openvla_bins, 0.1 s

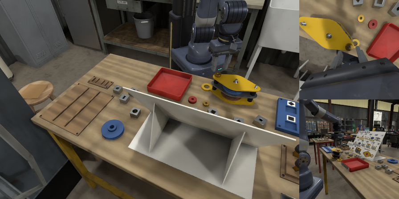R 297 -137 788, 5 71 70, -97 19 -12, 43. Camera 607, -6 -71 -70

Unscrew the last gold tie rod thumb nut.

128 134 133 128 128 128 88
